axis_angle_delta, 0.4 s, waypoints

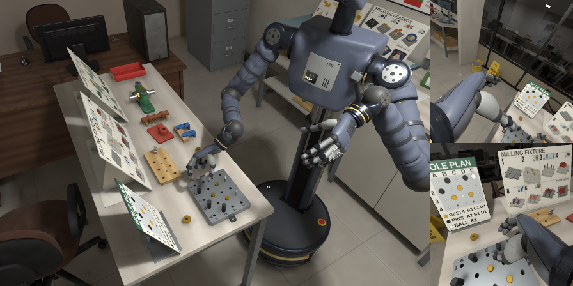R 595 -154 106, 52 35 -78, 56 -83 0, 46, tips 15 19 124, 23 79 126, 6 79 125, -10 40 66, -21 39 59. L 517 165 437, 46 -69 -56, -84 -55 -1, 96, tips 15 12 123, 21 -106 124, 4 -106 125, -13 -107 122, -28 -104 102. Camera 1145 386 995, -56 -48 -68, -68 74 3

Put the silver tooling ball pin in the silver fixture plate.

right position: -0.5 -10.0 0.2; rotation: -0.44 0.76 -0.48 14.9; gripper: 2.8; thumb: 0.0 0.7 0.0; index: 0.0 -1.0 -0.1; middle: 0.0 -0.9 0.0; ring: 0.0 0.0 0.0; little: -0.1 0.0 0.0
left position: 0.0 0.0 0.0
